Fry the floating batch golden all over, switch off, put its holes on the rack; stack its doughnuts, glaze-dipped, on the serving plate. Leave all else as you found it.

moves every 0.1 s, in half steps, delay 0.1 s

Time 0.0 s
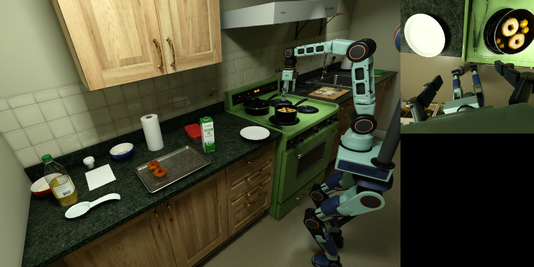C527 R636611574500600500558500581138e688537502

hold
R500494500
R500480500e500482500
R500464500e500464500
R500456500e500456500
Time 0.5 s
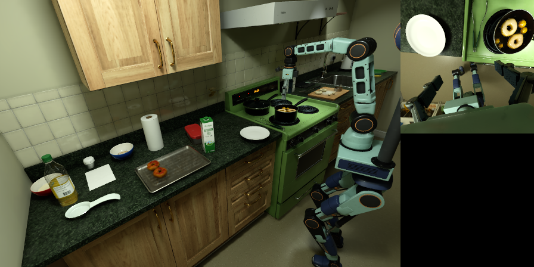C527 R636607574500600500558500581138e688534502

R500456500e500458500
R500462500e500460500
R500478500e500468500
hold
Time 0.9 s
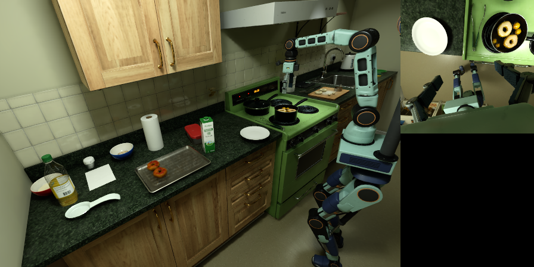C527 R636599574500600500558500581138e688525502

hold
hold
hold
R500498500
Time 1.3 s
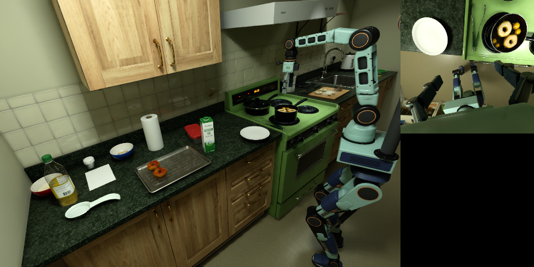C527 R636599574500600500558500581138e688525502

B500501500
B501504498
B503509495
B506514492
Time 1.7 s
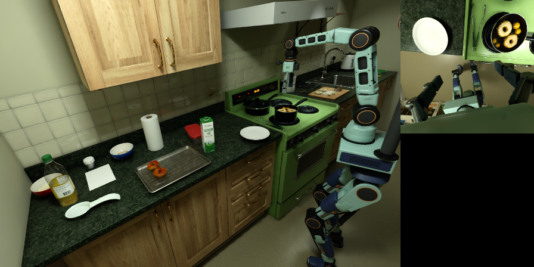C527 R636599573500600500559500581138e687525501

B508518490
B509522488
B510525487
B511529485
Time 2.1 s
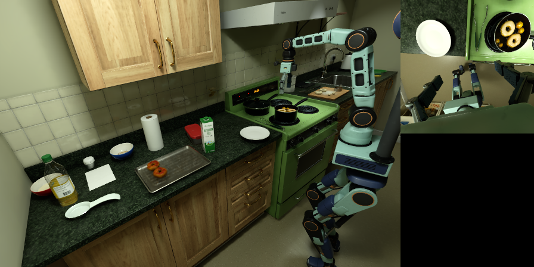C527 R630599570500600500562500579138e679525497

B512532483
B513534481
B514535480
B515536480
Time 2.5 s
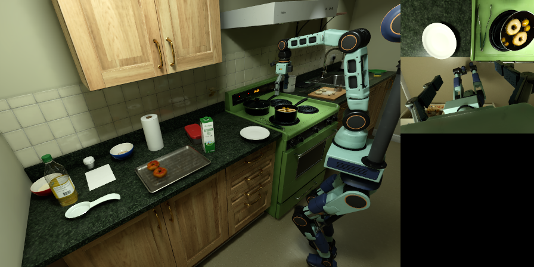C527 R622599566500600500566500575138e666525490

B515536481
B515536481
B514536481
B513534481
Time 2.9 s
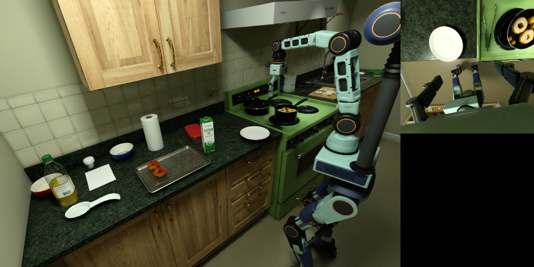C527 R612599562500600500570500571138e652525484

B512531483
B511528485
B510525486
B509521488
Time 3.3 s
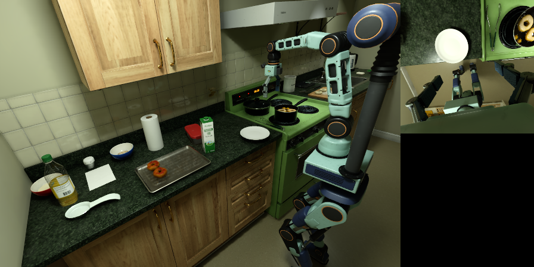C527 R604599560500600500574500568138e640525479

B507517491
B505513493
B503509496
hold
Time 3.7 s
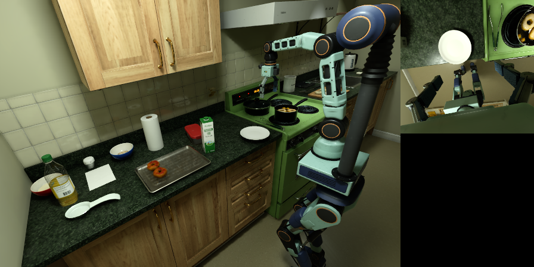C527 R601599559500600500575500566138e635525477

hold
hold
R507504524502502502460
R516512550504504503460
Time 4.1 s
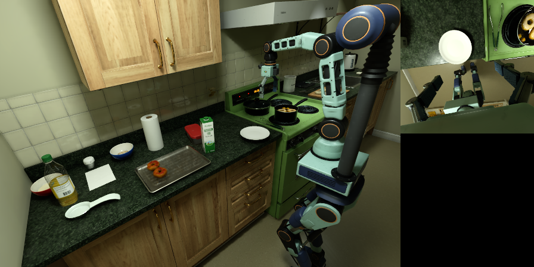C527 R601599560499600501575500566137e634525478

R529522576505504505460
R541532588509506506460
R552546584511506506460
R560558574511506506460
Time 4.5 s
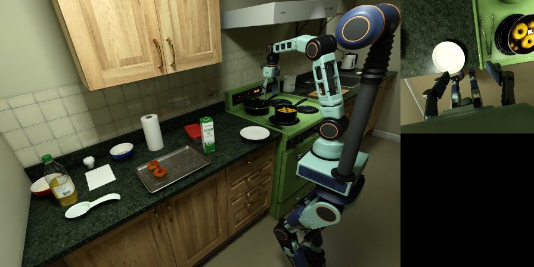C527 R609606578495600506578500563088e630528488

R563568558509506508460
R563574550509506506473
R560582543509506506500
R558586537509506506500
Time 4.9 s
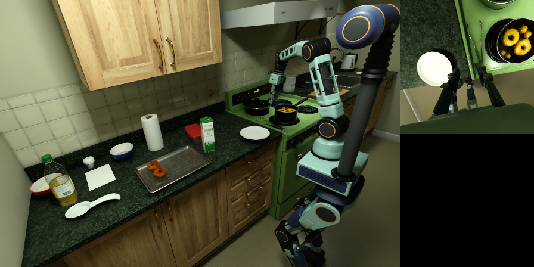C527 R623622590491599512581501559046e631531496

R555590530507506504500
R548588524505504503500
R539576520
R530552514504502501500
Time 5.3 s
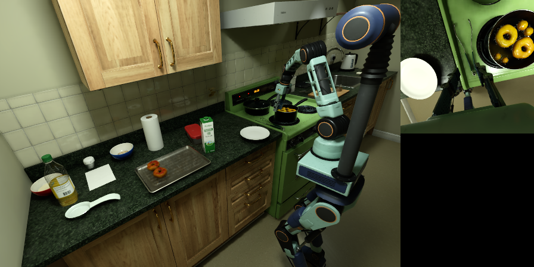C527 R634641596488598515582501557046e633536506

R515526507
hold
hold
hold
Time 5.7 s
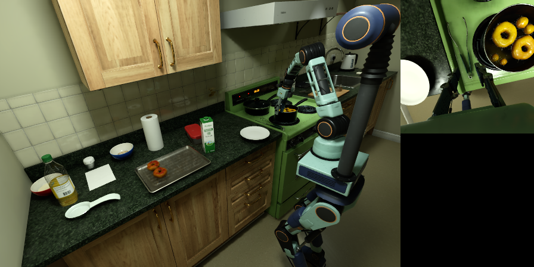C527 R635644597488598517583500556046e633536507

hold
hold
R504500493493516503500
R507498485486532507500
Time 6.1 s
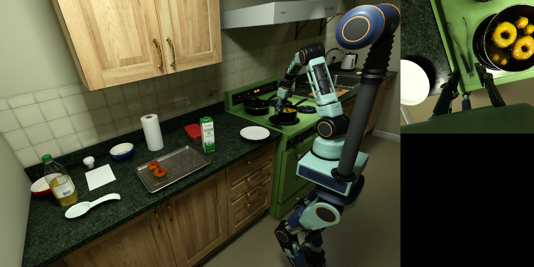C527 R636644596488598515585502552046e633537507

R513498478479548512500
R516498473474560515500
R516498471472564515500
R516498471470564514500e498512518
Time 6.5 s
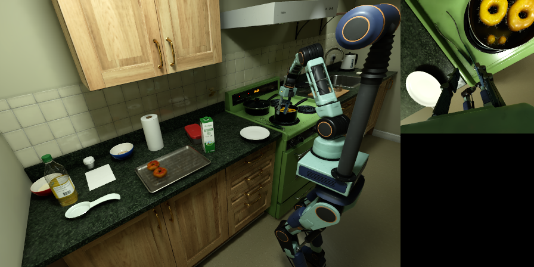C527 R639644591482598504598517511046e633538510

R516500471470566514500e500514520
R516502471470566514516
R519504469469564512500
R521504468467564511500
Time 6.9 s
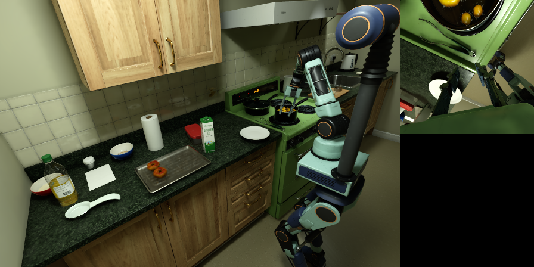C527 R643644584472596493588523458059e634541514

R519506469467562511500
R519508467467564513500
R519510469467564513500
R521510468465562511500
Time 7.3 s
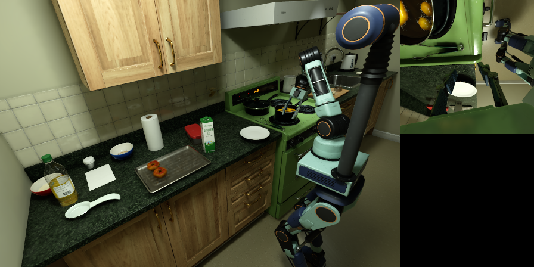C527 R647646577457589487555514418062e638544518

R521512468463560511500
R519514467463562513500
R521518466461560512500e517522526
R521518466460560514500e519524526
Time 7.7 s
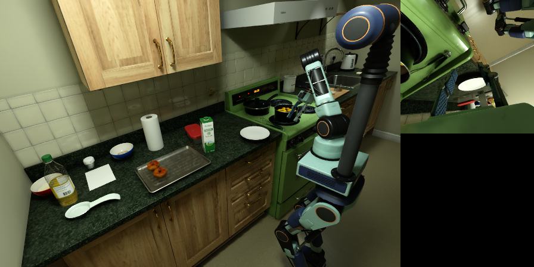C527 R652649570443581485511490401062e642547523

R521520466460560514500
R523522466458558514500
R521524468458556516500
R519526469457554518500
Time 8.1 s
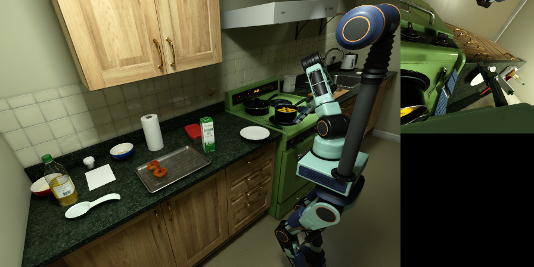C527 R657654562429570491471459413062e648553528

R519526469456554517500
R518528473455554519500
R517530475455552521500
R515532477455550521500e551540521
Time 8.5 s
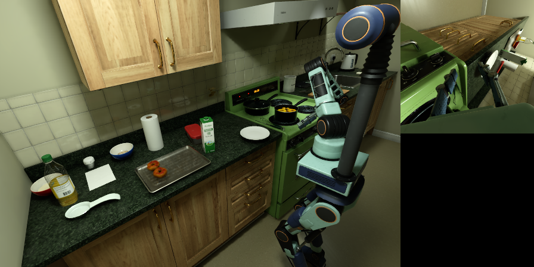C527 R661660556418557501451429450062e657561534

R515534479454550523500e563534511
R512534480454550525500e576528499
R512536482453548527500e574534499
R512538484453546529500e572536497
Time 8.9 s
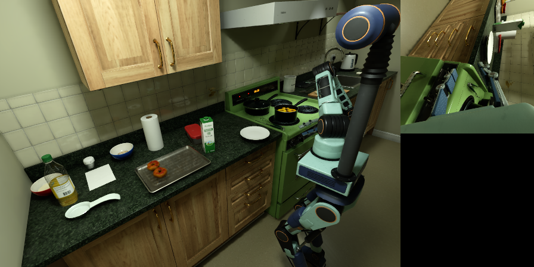C527 R664667552411542516457410497062e672568536

R509540488453546531500e580538488
R508540489454546533500e576542487
R508540491456544534500e573546485
R505542495456542536500e571550482
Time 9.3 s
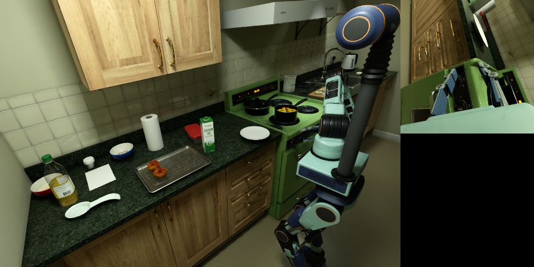C527 R665676549410528535487409540062e689578533

R505542497457542540500e562560486
R503542496457542542500e566558475
R502540500458538544500e561560474
R502538500460536547500e560562468
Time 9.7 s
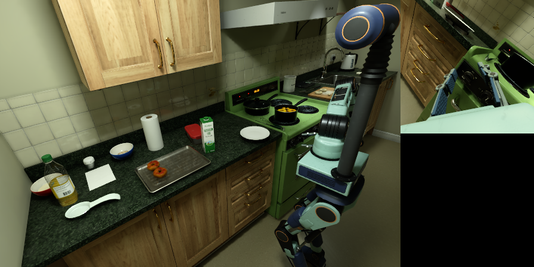C527 R666686549417514555531431565062e704592528

R499540504462536547500e559564461
R499538506463536550500
R499538506465536552500e545568462
R499536506467534550500e547560453
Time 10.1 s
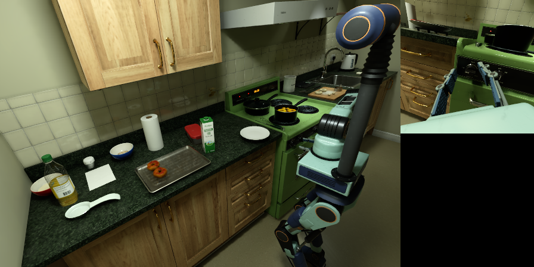C527 R666694550432503573569470566062e715607520

R499528504473528539500e532546464
R499520504480520528500
R500512502491510514500
R500504500497502504500
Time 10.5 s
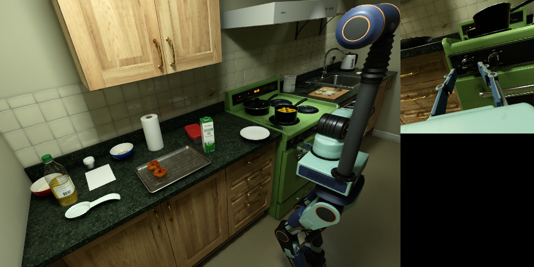C527 R666699551444500583583497556062e720615515

hold
hold
R491502514
R481504531
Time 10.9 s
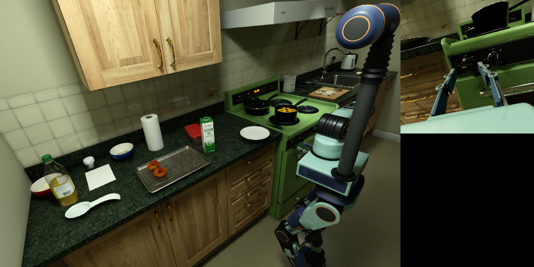C527 R665699552444500583583497556062e719615515

R473506539
R473506541
R476504536
R481504531
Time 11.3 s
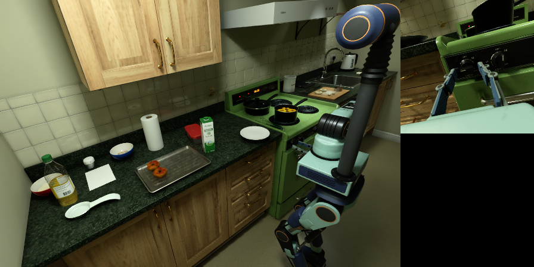C527 R659700561443500582582497557062e716615519

R490502518
hold
R500500500
R500500500500500500460
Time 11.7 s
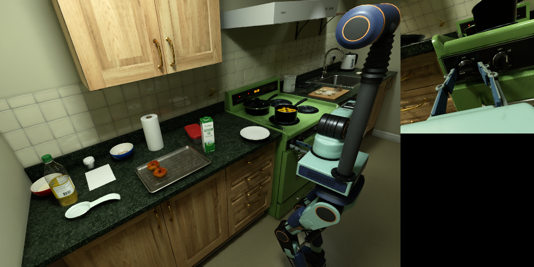C527 R658700563444500583583497556062e715615520

R500500500500500500460
R500500500500500500460
R500500500500500500460
R500500500500500500460
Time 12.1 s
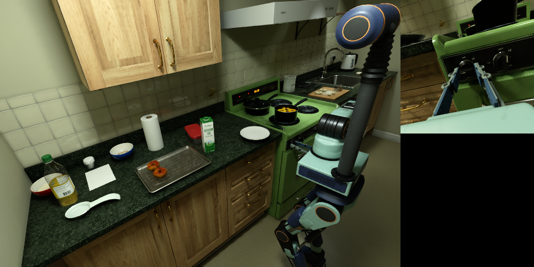C527 R658700563443500582582497557040e715615520

hold
R502500500503500496500
R502500502517500475500
R502500502532500454500
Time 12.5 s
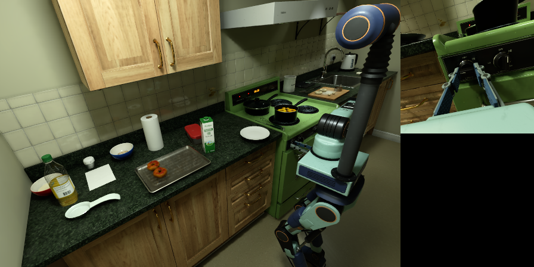C527 R658700563443500582582488556039e715615521

R502500500539500443500
R502500500536500446500e492500509
R502500500523500468500
R502500500509500488500
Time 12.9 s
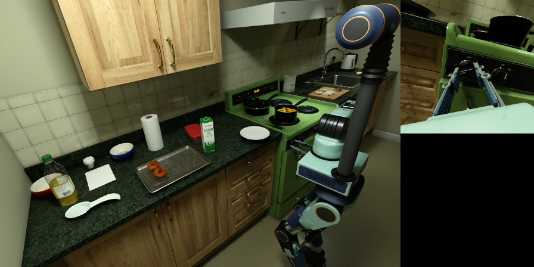C527 R658700563443500582571448548039e714615522

hold
hold
R502500500500500502523
hold
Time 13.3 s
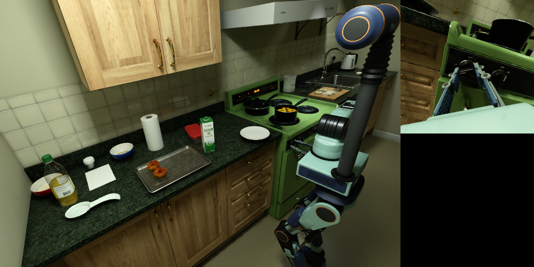C527 R658700563443500582570447548039e714615522

hold
hold
hold
hold
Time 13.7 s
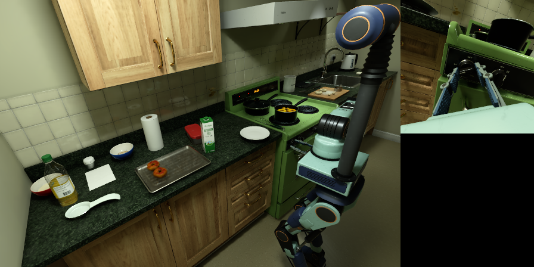C527 R658700563444500583570447548058e714615522

hold
hold
R501500496
R512500480
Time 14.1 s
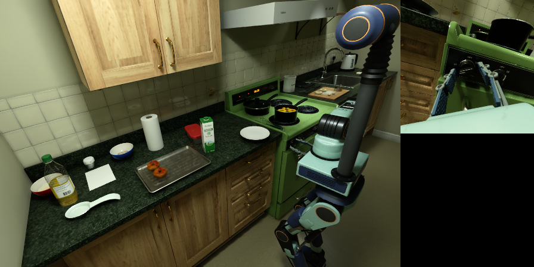C527 R658700563443500582570447548062e714616522

R527496461500500498500
R530480453508492489500
R527464457518484481500
R519452469526478475500
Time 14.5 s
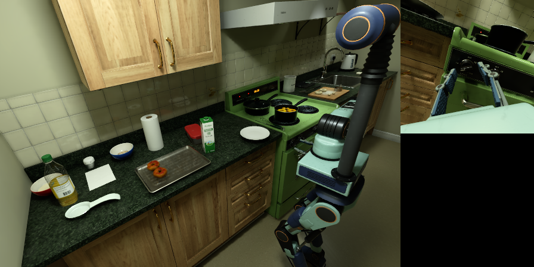C527 R664696554439499579563439548063e717612518

R510444480531474470500e510438484
R503444486531472470500e505434485
R504448491530474472484e493442496
R501452496532472472500
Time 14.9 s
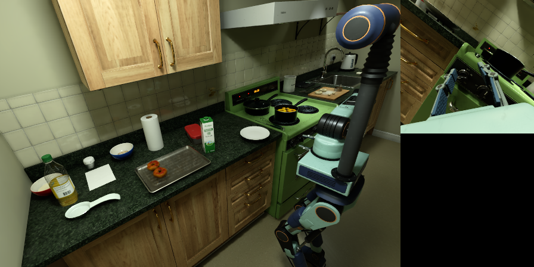C527 R666685550424499566538417542060e717598517

R498454498534472472500
R498458500536474475500
R496462501536474475500
R495464505535476477500
